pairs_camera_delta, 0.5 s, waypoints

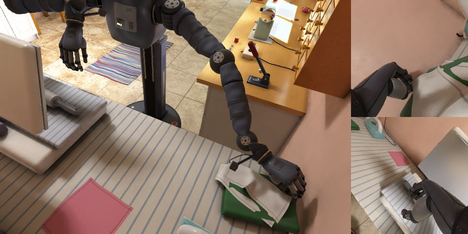R -364 -207 849, -4 69 73, -10 72 -69, 40, tips 15 19 124, 21 74 125, 4 75 126, -13 75 122, -28 77 109. L 376 253 696, 51 83 22, -38 -1 92, 0, tips 15 -43 122, 21 -55 124, 4 -51 124, -12 -51 122, -28 -53 110. Camera 723, 4 -68 -73

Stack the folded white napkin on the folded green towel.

R: position x=+0 y=+0 z=+0 rotation rx=-0.2 ry=-0.1 rz=+0.0 grip=-1 thumb thumb_x=+0 thumb_y=+0 thumb_z=+0 index index_x=+0 index_y=+0 index_z=+0 middle middle_x=+0 middle_y=+0 middle_z=+0 little little_x=+0 little_y=+0 little_z=+0 | L: position x=+6 y=-11 z=+10 thumb thumb_x=+1 thumb_y=-4 thumb_z=-2 index index_x=+0 index_y=+4 index_z=-2 middle middle_x=+0 middle_y=+0 middle_z=-1 ring ring_x=+0 ring_y=-1 ring_z=+0 little little_x=+0 little_y=-1 little_z=+0
